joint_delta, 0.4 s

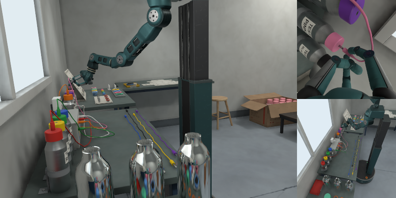R joints 51 45 55 18 -84 -50, 586 -412 242, 90 -1 -44, 44 -1 90, 22, tips 0 30 107, 12 7 152, -12 7 152. Torso joints 764. Base. Camera 497 1277 447, -25 -95 -20, -96 26 -5

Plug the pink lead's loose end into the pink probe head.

R500501486498508497486t500500500i486493492m515492491 B500500500
